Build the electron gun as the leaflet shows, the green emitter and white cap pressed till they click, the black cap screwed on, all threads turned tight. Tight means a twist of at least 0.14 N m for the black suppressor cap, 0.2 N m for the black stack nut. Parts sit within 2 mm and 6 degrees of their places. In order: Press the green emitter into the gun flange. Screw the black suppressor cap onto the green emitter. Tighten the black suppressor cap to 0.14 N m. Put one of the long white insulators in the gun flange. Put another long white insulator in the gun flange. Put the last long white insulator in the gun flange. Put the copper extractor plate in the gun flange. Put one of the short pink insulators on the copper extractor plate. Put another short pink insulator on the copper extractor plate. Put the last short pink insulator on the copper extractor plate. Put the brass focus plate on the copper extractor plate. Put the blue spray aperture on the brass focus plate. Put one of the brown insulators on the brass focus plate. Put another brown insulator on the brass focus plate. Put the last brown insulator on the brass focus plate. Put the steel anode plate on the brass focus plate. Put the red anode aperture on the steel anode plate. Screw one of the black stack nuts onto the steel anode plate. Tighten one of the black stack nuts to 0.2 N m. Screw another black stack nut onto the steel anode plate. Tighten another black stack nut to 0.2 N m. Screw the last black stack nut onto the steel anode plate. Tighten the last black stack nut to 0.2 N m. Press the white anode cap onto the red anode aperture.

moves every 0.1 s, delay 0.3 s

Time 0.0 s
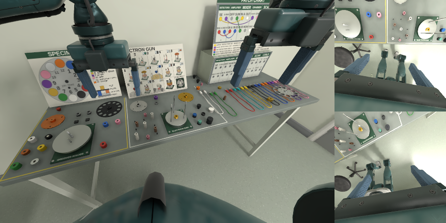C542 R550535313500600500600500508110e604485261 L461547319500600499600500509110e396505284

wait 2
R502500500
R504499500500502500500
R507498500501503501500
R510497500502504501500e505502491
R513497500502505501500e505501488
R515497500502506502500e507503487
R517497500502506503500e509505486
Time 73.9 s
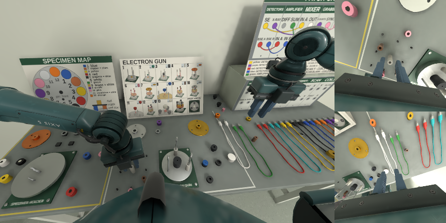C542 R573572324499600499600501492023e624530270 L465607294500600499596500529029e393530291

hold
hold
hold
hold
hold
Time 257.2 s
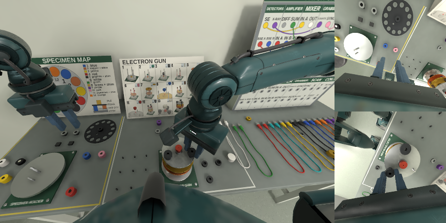C542 R514580295500600500434500575023e587513304 L422571309501600499597500525029e368533260

R496501500500557502500e498488495
R496501500500557502500e498486494
R497501500501558501500e497487494
R497501501501558501500
R497501501501558501500e495486494
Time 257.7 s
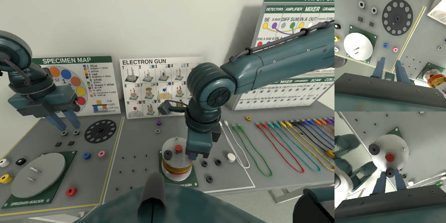C542 R514580294501600499531501595023e586506302 L422571309500600499597500525029e368533260

R498501501501557501500
R498501501501557500500e494484492
R498501501501557500500
R499501501501557500500e493484491
R499501501501558500500
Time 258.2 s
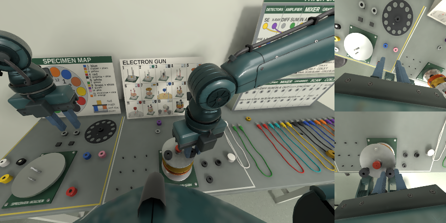C542 R514581294500600499598500520023e584499299 L422571309501600499597500525029e368533260

R500501501501558500500e491482489
R500501501500557500500
R501501501500553500500
R501501500501534500500e492488492
R501501500501513500500
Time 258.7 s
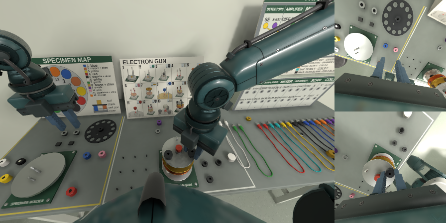C542 R514580294500600499566500425023e580491294 L422571309501600499597500525029e368533260

hold
hold
R501501500500478499510
R501501500500456499507
R501501500499447500500e509516511
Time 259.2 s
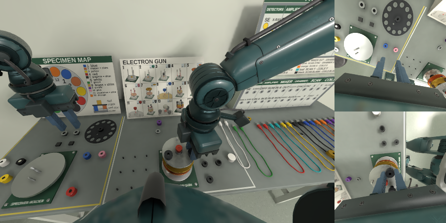C542 R514580294499600500521500402023e578486291 L422571309501600499597500524029e368533260

R500500500499446500500
R499499500500446500500
R499500500500447500500e507515509
R500500501500447500500
R500500500500447500500e506514507
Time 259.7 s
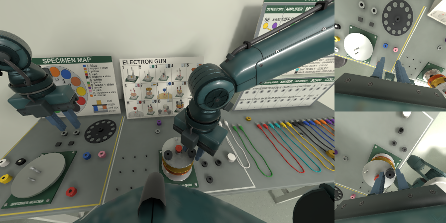C542 R514581294500600499579500439030e581492295 L422571309501600499597500525029e368533260

R500500500499447500500
R500500500499446500500e504513506
R500500501500446500500
R500500500500447500500
R500500499500447500500e502511505
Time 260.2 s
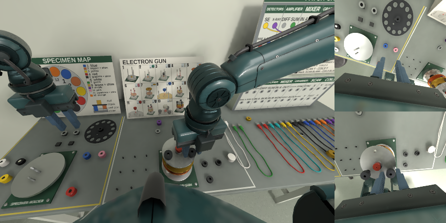C542 R514580294500600499595501531030e584501300 L422571309501600499597500525029e368533260

R500500500500447500500
R500500500500447500500
R500501500500447500500e501510504
R499500500500446500500
R500500500500446500500
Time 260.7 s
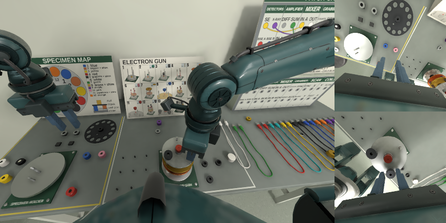C542 R514580294499600500527501596030e586507302 L422571309501600499597500525029e368533260

R500500500500446500500e501511504
R500500500500447500500
R499500500500447500500
R500500500500447500500e500508502
R500500500500447500500
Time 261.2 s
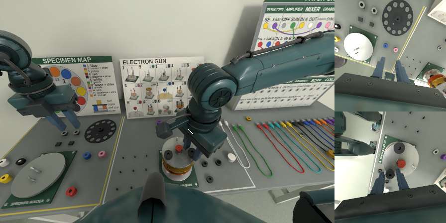C542 R514581294499600499436500576030e587513305 L422571309501600499597500525029e368533260

R500500500500447500500
R500500501500446500500e500509503
R500500501500446500500
R500500500500447500500
R500500500500447500500e500508502
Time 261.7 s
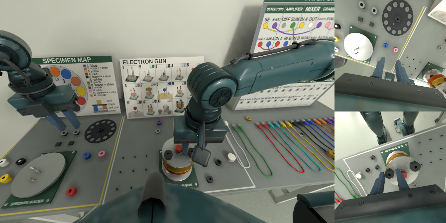C542 R514580294499600499401499490030e588518306 L422571309501600499597500525029e368533260

R500500500500447500500
R500500500500450500500
R500500500500468500500
R500500500501491500469
R500500500500521500500e500493498
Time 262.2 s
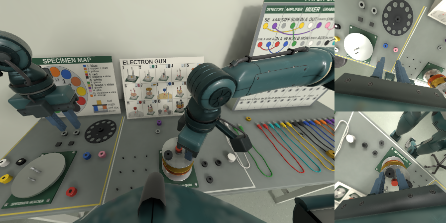C542 R514581294499600499452499412030e588523308 L422571309501600499597500524029e368533260

R500501500500545500500
R500500500500556500500
R500501499500557500500e500491498
R500501499500557500500
R499501498500557500500e499490498
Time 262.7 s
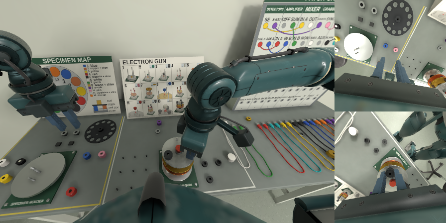C542 R514580294500600499449499414024e588522308 L422571309501600499597500525029e368533260

R499501498500557501500
R499501498500557501500e499489496
R498501498499557501500
R498501498499557501500
R497501498500557501500e497489497
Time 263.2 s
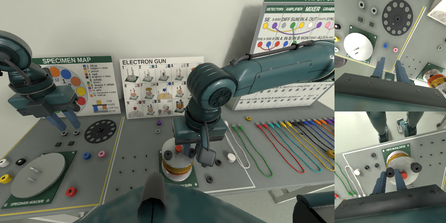C542 R514581295500600500400500500023e588518306 L422571309501600499597500525029e368533259

R497501498500557501500
R497501499500557501500
R497501499500557501500e497488496
R496501499500557501500
R496501500500557501500
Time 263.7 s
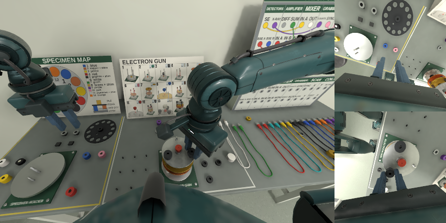C542 R514580295500600500450500587023e587512304 L422571309501600499597500525029e368533260

R497501500500557501500e497488495
R497501500501557501500
R497501501501557501500
R497501501501558501500e495486494
R497501501501557501500
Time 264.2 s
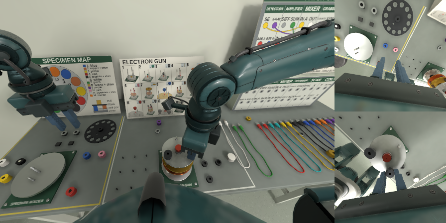C542 R514580294501600499549501587023e586506302 L422570309500600499597500525029e368533260

R498501501501557501500
R498501501501557500500e494484493
R499501501501558500500
R499501501501557500500e492482490
R500502501500557500500
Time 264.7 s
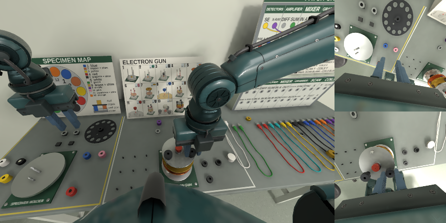C542 R514580294500600499600500501023e584499299 L422571309501600499597500524029e368533260

R500502501500557500500
R501502501501554500500e490482489
R501502501501534499500
R501502500500513499500
hold
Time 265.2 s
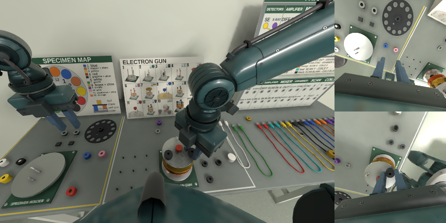C542 R514580294499600499551499414023e580490294 L422571309501600499597500525029e368533260

hold
R500500500500500500500
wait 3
R501501500500477500510
R501501500500454500507
R501501500500445500500e509517511
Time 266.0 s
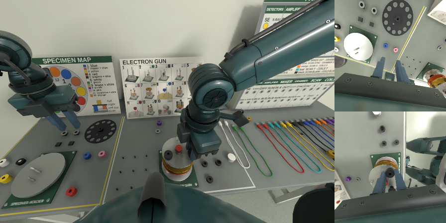C542 R513581294499600499522500403023e578487292 L422571309501600499597500525029e368533260

R500500500500445500500
R499500500500445500500
R499500500499445500500e506515509
R500500501499445500500
R500500500500445500500e505513507
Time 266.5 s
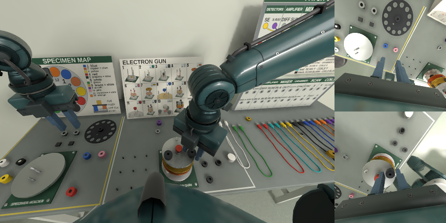C542 R514581294499600500581500441030e582494296 L422571309501600499597500525029e368533260

R500501500500445500500
R500500500500445500500e503512506
R500500500500445500500
R500500500500444500500
R500501500500445500500e502511504
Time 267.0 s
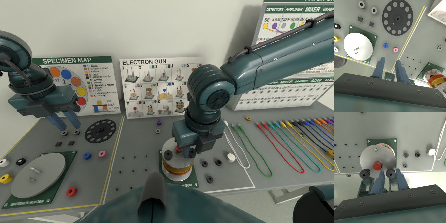C542 R514581294499600499593501537030e585502300 L422571309501600499597500525029e368533260

R500500500500445500500
R499499500500445500500
R500500500500445500500e501511504
R500500500500445500500
R500500500500445500500
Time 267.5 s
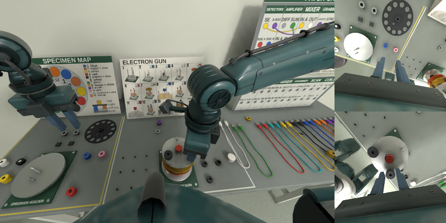C542 R514581294499600500518501598030e587508303 L422571309501600499597500525029e368533260

R500500500500445500500e500509503
R500500501500445500500
R500500500500445500500
R500500500500445500500e500509503
R500500500500445500500
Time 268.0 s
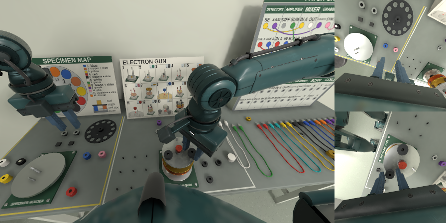C542 R514581294499600499427500568030e587514305 L422571309501600499597500525029e368533260

R500500500501445500500
R500501500500445500500e500507502
R500500500500445500500
R499500500500445500500
R500500500500449500500
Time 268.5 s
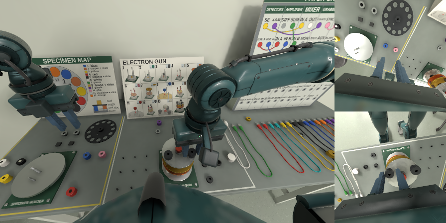C542 R514581294499600499403499474030e588520307 L422571309501600499597500524029e368533260

R500500500500467500500
R500500500500491500469
R500500500500520500500e500492498
R500500500500541500500
R500500499500551500500
